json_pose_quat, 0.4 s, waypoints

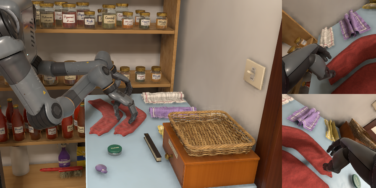R 488 45 54, 1 -1 -100, 94 -34 1, 40, tips 17 21 123, 26 78 125, 6 76 124, -15 77 121. L 507 319 54, 0 -1 -100, -94 -33 1, 43, tips 17 -17 123, 26 -77 125, 6 -77 125, -15 -78 121. Base. Camera 342 -1144 630, 17 92 -36, 99 -16 4
{"right": {"position": [0.488, 0.045, 0.054], "rotation": [0.004, 0.817, 0.576, 0.000], "gripper": 0.040, "thumb": [0.017, 0.021, 0.123], "index": [0.026, 0.078, 0.125], "middle": [0.006, 0.076, 0.124], "ring": [-0.015, 0.077, 0.121]}, "left": {"position": [0.507, 0.319, 0.054], "rotation": [0.005, 0.816, -0.579, 0.001], "gripper": 0.043, "thumb": [0.017, -0.017, 0.123], "index": [0.026, -0.077, 0.125], "middle": [0.006, -0.077, 0.125], "ring": [-0.015, -0.078, 0.121]}, "base": [0.000, 0.000, 0.000]}

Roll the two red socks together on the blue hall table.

{"right": {"position": [0.489, 0.048, 0.022], "gripper": 0.044, "thumb": [0.017, 0.016, 0.124], "index": [0.027, 0.078, 0.125], "middle": [0.006, 0.078, 0.125]}, "left": {"position": [0.506, 0.317, 0.021], "index": [0.026, -0.076, 0.125], "ring": [-0.016, -0.077, 0.121]}}
